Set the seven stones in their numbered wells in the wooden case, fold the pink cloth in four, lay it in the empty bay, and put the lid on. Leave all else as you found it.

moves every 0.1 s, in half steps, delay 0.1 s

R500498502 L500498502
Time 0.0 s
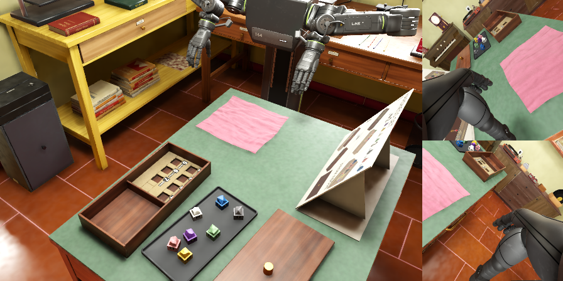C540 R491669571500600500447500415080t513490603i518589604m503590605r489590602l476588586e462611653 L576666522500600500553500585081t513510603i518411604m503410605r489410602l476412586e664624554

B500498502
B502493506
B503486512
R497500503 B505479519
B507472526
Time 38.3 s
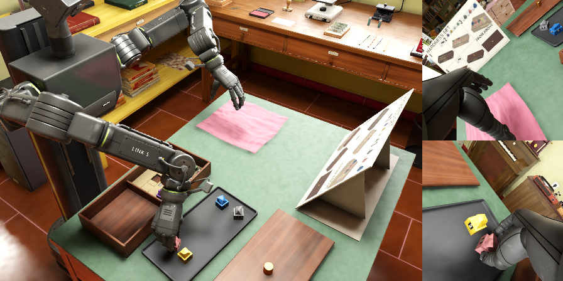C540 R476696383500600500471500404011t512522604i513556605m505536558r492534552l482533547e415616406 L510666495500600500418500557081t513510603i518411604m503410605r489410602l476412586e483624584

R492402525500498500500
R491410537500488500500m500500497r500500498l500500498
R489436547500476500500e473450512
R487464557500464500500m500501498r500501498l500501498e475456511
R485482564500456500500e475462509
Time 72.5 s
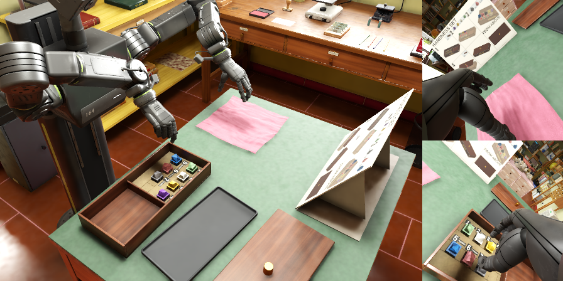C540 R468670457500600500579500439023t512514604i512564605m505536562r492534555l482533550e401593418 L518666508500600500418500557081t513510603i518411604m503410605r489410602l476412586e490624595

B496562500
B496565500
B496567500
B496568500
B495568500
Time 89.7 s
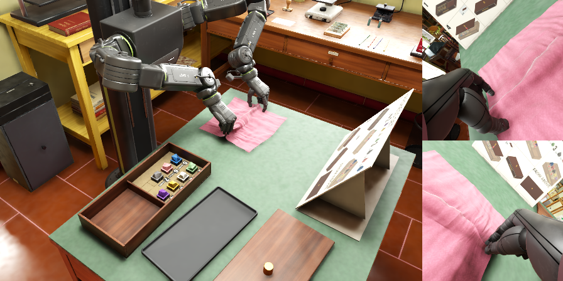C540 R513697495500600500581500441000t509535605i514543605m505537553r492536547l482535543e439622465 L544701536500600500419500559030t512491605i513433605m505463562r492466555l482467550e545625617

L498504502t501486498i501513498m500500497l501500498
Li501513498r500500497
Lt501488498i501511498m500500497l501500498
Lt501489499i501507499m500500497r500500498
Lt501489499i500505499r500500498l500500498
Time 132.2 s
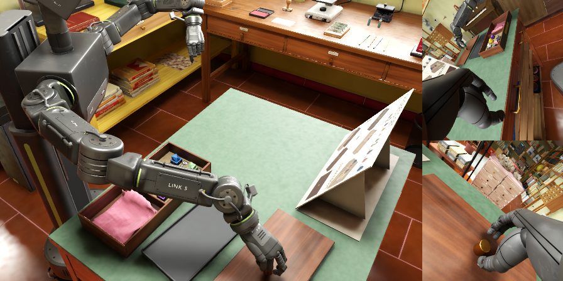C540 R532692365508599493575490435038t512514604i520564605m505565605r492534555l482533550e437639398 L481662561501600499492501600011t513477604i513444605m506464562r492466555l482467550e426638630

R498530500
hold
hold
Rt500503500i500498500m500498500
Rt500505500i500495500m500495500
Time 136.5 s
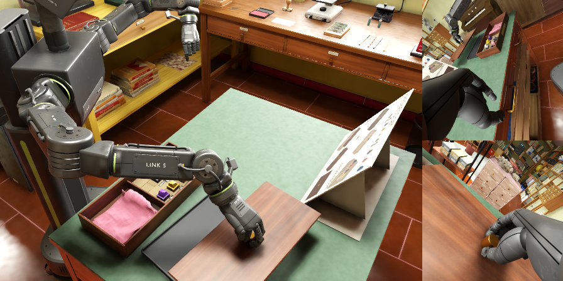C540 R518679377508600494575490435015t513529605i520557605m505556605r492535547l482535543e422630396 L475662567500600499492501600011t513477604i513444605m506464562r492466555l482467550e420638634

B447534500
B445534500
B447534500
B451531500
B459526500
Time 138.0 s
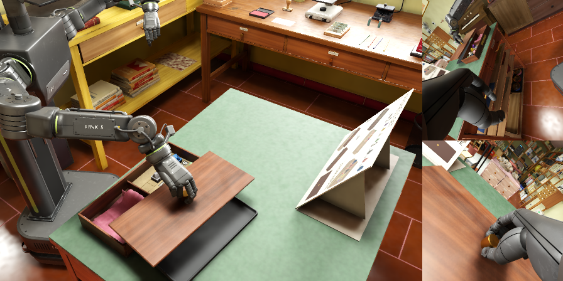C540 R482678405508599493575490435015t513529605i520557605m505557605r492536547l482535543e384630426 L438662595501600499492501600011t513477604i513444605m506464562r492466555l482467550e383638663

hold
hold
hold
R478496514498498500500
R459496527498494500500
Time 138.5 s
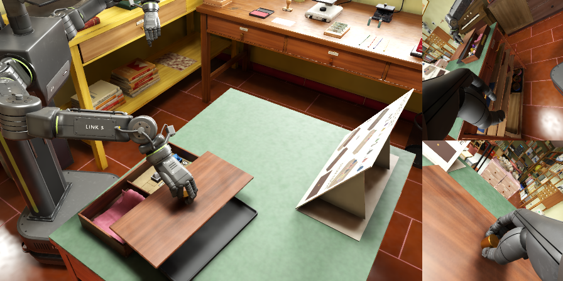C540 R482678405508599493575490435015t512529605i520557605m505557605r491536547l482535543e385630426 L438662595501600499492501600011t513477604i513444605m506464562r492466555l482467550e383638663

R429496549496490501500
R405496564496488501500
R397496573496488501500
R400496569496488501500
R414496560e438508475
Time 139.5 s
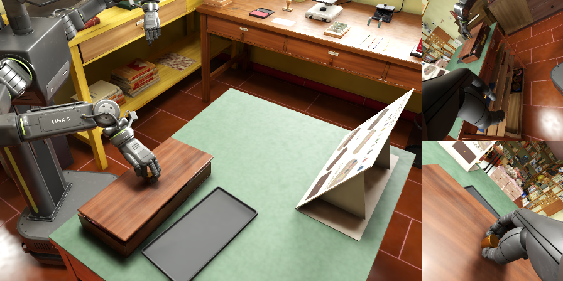C540 R457678423508599490581487443015t512529605i520557605m505557605r491536547l482535543e362633415 L438662595501600499492501600011t513477604i513444605m506464562r492466555l482467550e383638663

hold
R492508506496500499500t502517493
R488520509492500498500
R488526509
R490522506
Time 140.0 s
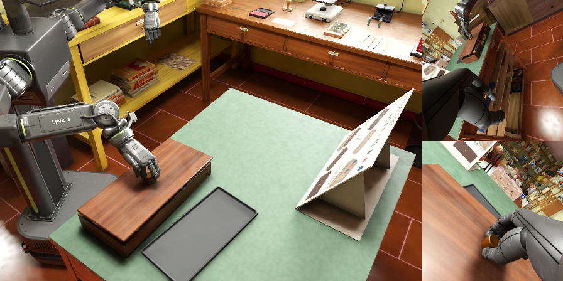C540 R456681424509599487581486443015t512529604i520557605m505557605r491536547l482535543e362634415 L438662595501600499492501600011t513477604i513444605m506464562r492466555l482467550e383638663

R493514505
R493508505
R496504509
R499500512
hold
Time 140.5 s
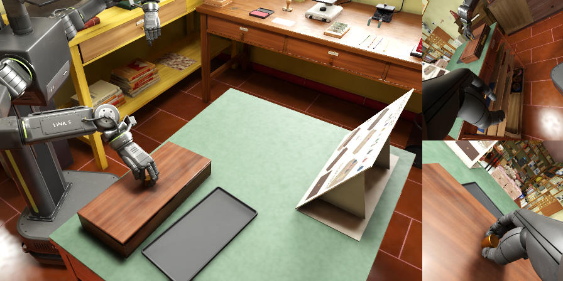C540 R455683425509599487581485443015t512529604i520557605m505557605r491536547l482535543e362634415 L438662595501600499492501600011t513477604i513444605m506464562r492466555l482467550e383638663

R500498508
R497500503502500498500
R494504501505500495500
R489502502
R487500505503502497500
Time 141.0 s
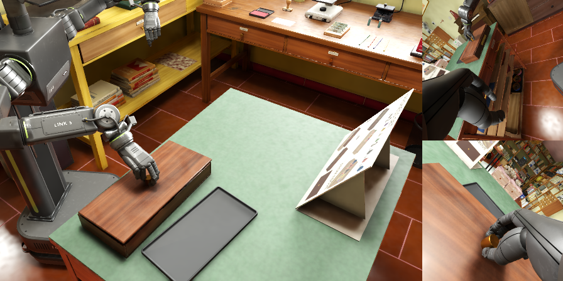C540 R455684426510599489581485443015t512529604i520557605m505557605r491536547l482535543e361635415 L438662595501600499492501600011t513477604i513444605m506464562r492466555l482467550e383638663

R488498506
hold
R496500501502500502500
R498504500505500505500
R498506500505500507500
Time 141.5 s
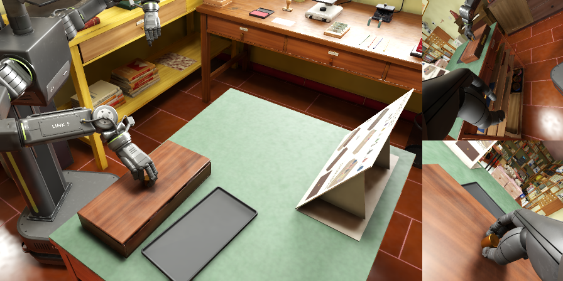C540 R454685426510599490580486442015t512530604i520558605m505557605r491536547l482535543e360635414 L438662595501600499492501600011t513477604i513444605m506464562r492466555l482467550e383638663

R500506500505500507500t503516495i498490498
R498504500
R498506498
R498506498502500502500
hold
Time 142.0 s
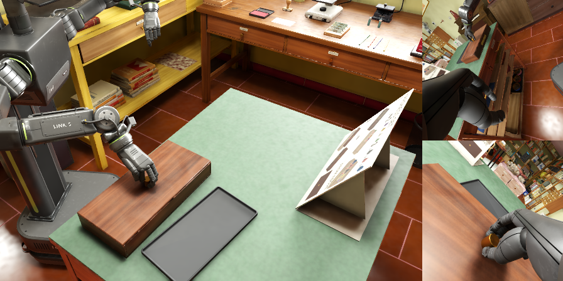C540 R454685426507599492581490442015t512530604i520558605m505557605r491536547l482535543e361635415 L438662595501600499492501600011t513477604i513444605m506464562r492466555l482467550e383638663

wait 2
Rt502512496i499493498m500493497
R498502500t501504499i500498500m500498500
R498482500t500499500i500501500m500501500
R497456497
R484420490t500499500i500501500m500501500
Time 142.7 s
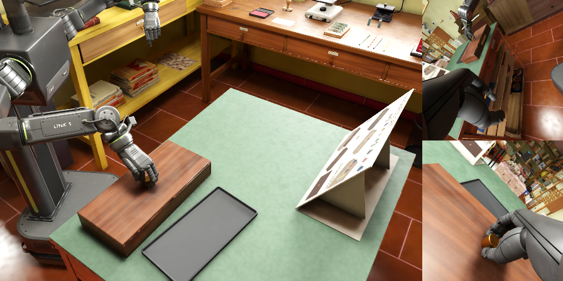C540 R454684426506600492581491442019t512527605i520559606m505558606r491536547l482535543e361635415 L438662595500600499492501600011t513477604i513444605m506464562r492466555l482467550e383638663

R466392480t500499500i500502500m500502500
R438386465t500495500i500505500m500505500
R419396453t500486500i500510500m500510500r500500501l500499501
R419418453t500481500i500514500m500514500r500498505l500498504
R431440460t500480500i500515500m500515500r500499504l500499503e442514493
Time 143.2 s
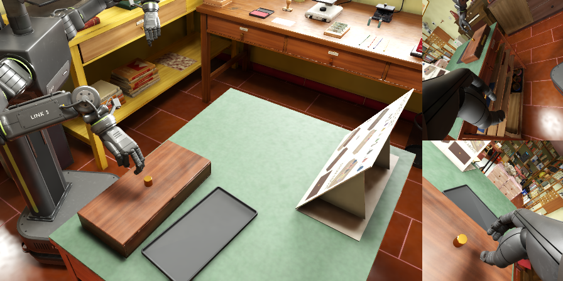C540 R445665420507599492581490442033t512520605i520566606m505565606r491536547l481534543e354635413 L438662595501600499492501600011t513477604i513444605m506464562r492466555l482467550e383638663

R454462475i500509500m500509500r501498504l501498504e462498497
R476480486i500503500m501503500r500499504l501500504
R489492495i500498500r500499504
Rr500500503
Rl500500501
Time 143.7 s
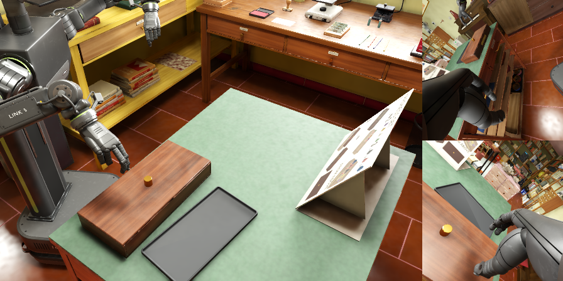C540 R438659416506600492581491442061t512503605i520576606m506576606r491533554l482533549e345637412 L438662595501600499492501600011t513477604i513444605m506464562r492466555l482467550e383638663

hold
hold
hold
hold
hold
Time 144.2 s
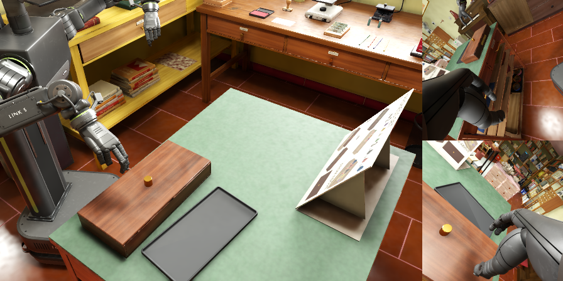C540 R438659416506600492581491442060t512503605i520575606m506576606r492534555l482533550e345637412 L438662595501600499492501600011t513477604i513444605m506464562r492466555l482467550e383638663

hold
hold
hold
hold
hold
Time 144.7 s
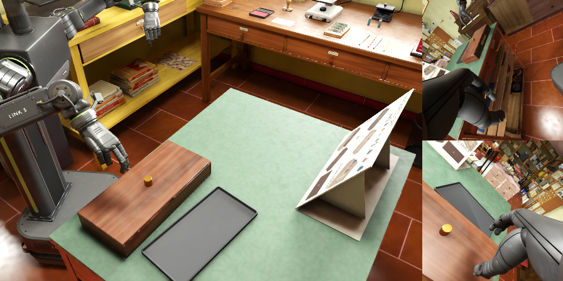C540 R438659416506600492581491442060t512503605i520575606m506576606r492534555l482533550e345637412 L438662595501600499492501600011t513477604i513444605m506464562r492466555l482467550e383638663

done
